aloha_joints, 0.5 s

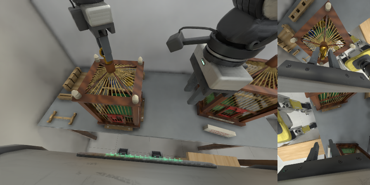R joints 119 45 -94 136 -64 87 0, 269 -132 333, 0 -1 -100, 100 -2 0, 34. L joints 106 38 -79 111 -70 104 -157, 370 125 383, 0 0 -100, -80 -60 0, 29. Torso joints 428. Base. Head 4 55. Camera 112 5 550, 57 4 -82, 7 -100 0
[1.848, 0.665, -1.381, 1.929, -1.230, 1.820, -2.739, 0.27, 2.071, 0.785, -1.645, 2.370, -1.122, 1.524, 0.007, 0.31, 0.428, 0.000, 0.000, 0.000, 0.070, 0.958]

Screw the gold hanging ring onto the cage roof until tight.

[1.930, 0.676, -1.487, 1.937, -1.196, 1.749, -1.711, 0.46, 2.069, 0.785, -1.648, 2.372, -1.126, 1.522, 0.008, 0.31, 0.429, 0.000, 0.000, 0.000, 0.069, 0.957]
